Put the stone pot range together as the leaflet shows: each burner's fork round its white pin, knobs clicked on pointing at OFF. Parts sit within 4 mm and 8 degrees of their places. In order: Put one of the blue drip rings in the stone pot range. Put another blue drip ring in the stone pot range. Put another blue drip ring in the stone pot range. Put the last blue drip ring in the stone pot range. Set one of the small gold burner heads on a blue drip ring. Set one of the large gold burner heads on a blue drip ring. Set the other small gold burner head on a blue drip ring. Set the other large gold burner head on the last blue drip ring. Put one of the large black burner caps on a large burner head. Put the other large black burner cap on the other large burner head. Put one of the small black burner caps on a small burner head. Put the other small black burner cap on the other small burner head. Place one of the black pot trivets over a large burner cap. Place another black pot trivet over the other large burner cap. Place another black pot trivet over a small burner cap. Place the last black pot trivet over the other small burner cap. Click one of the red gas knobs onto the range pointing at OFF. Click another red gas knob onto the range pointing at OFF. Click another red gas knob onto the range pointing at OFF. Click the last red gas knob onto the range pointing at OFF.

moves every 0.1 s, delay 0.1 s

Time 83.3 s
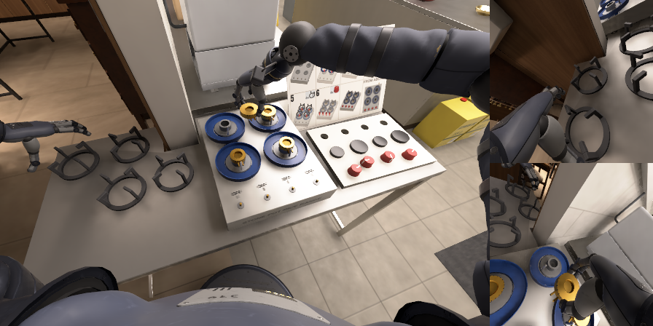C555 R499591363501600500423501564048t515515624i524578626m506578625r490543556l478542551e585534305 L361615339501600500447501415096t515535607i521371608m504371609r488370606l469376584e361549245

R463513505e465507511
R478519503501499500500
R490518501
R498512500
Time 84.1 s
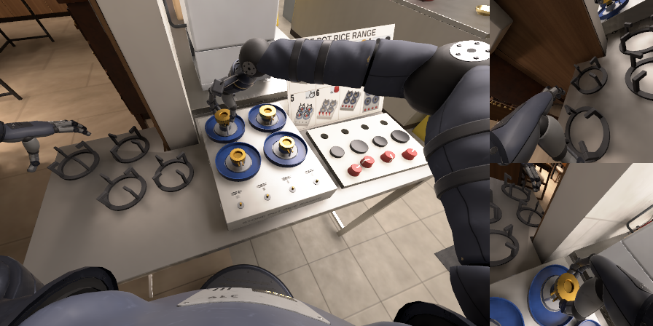C555 R482599365501600500423500564048t515515624i524578626m506578625r490543556l478542551e570538311 L361615339501600500447501415096t515535607i521371608m504371609r488370606l469376584e361549245

R502500498501499502500
R502503498
R501506499
R500509500
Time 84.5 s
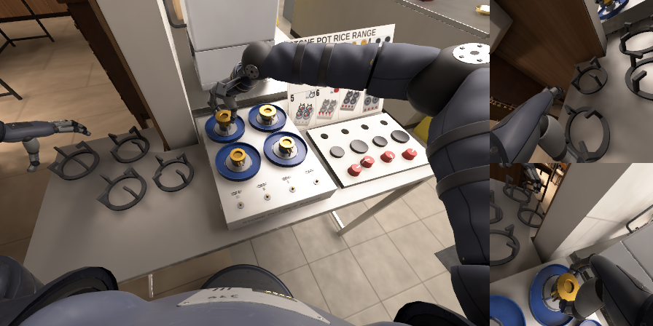C555 R483600365499600501422498563048t515515624i524578626m506578625r490543556l478542551e571539310 L361615339501600500447501415096t515535607i521371608m504371609r488370606l469376584e361549245

R500509500
R500507500
R501504500
hold
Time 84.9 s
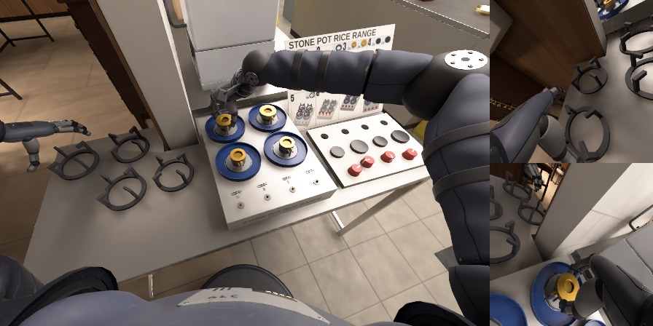C555 R483604365499600501422499563048t515515624i524578626m506578625r490543556l478542551e571541311 L361615339501600500447501415096t515535607i521371608m504371609r488370606l469376584e361549245

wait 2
R500500499t501512498i499494499m500494499
R500499499t500501500i500500501m500499500
Rt500499500i500502500m500502500
Rt500498500i500503500m500503500
Rt500497500i500504500m500504500
R500499500t500492500i500507500m500507500r500499502l500499501
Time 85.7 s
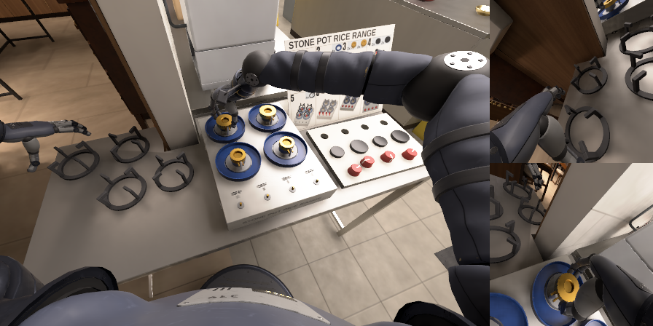C555 R483604365499600501422498563053t515513624i524581626m506581626r490543556l478542551e571542311 L361615339501600500447501415096t515535607i521371608m504371609r488370606l469376584e361549245

R500493500t500489500i500510500m500510500r500496504l501497503
R502486500i500507499r500499505l500499504
R510483499t500496500r500499503l501499503
R520484498r500501505l500501504e518489494
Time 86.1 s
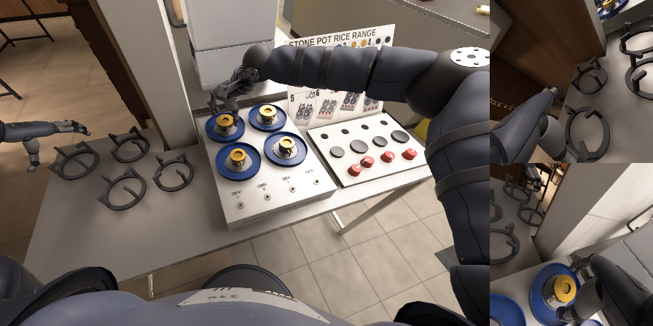C555 R484600365499600501422498563073t515503624i524591625m506590626r490541560l478540554e572540311 L361615339501600500447501415096t515535607i521371608m504371609r488370606l469376584e361549245

R535489497l501499504e529491491
R546494496499500500500l500499504e538495487
R552497495i499500500r500500502
R553500495499499500500l500500501
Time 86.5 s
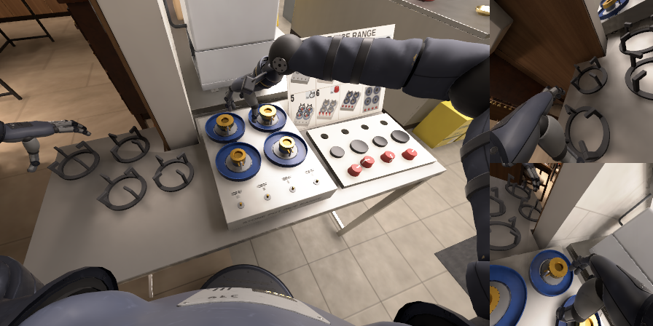C555 R500596364499600501422499563074t515502624i524591625m506591626r490542564l478539559e584537307 L361615339501600500447501415096t515535607i521371608m504371609r488370606l469376584e361549245

R553502495r500499501
R553504495e538507478
R552504495r500499501e534504477
R552504495500499499500
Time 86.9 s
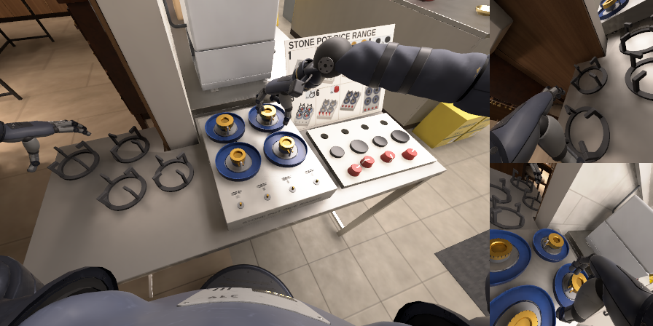C555 R523597362499600501422499563074t515502624i523591625m506591626r490541565l478539559e602540298 L361615339501600500447501415096t515535607i521371608m504371609r488370606l469376584e361549245

R552505496
R552506496
R553506495e524508476
R553506495499499500500e522505475
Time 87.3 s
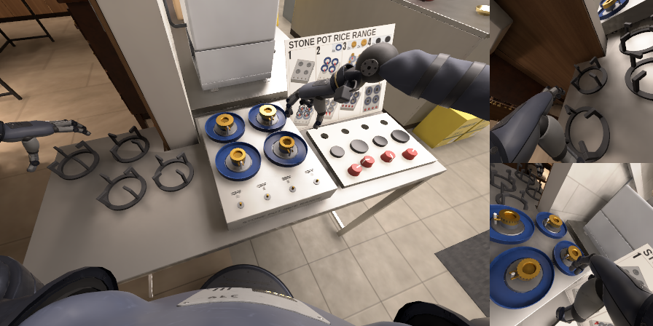C555 R545599360499600501421499562074t515502624i523591625m506591625r490540566l478539559e615543287 L361614339501600500447501415096t515535607i521371608m504371609r488370606l469376584e361549245

R552507495
R552508496
R551509496
R551513496
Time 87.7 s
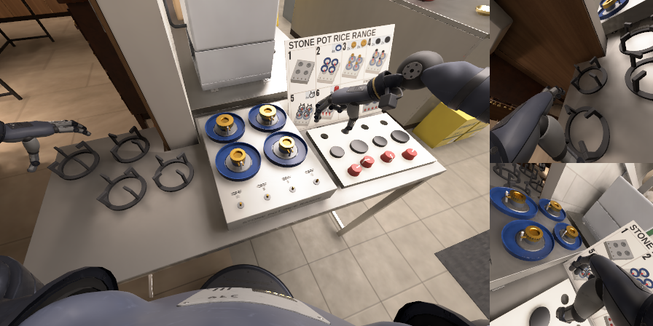C555 R568603358499600500421499561074t515502624i523591625m506591626r490540566l478539559e624547276 L361615339501600500447501415096t515535607i521371608m504371609r488370606l469376584e361549245

R550516496
R547519496499499499500e507507488
R540522496e504506492
R532525497e503508493
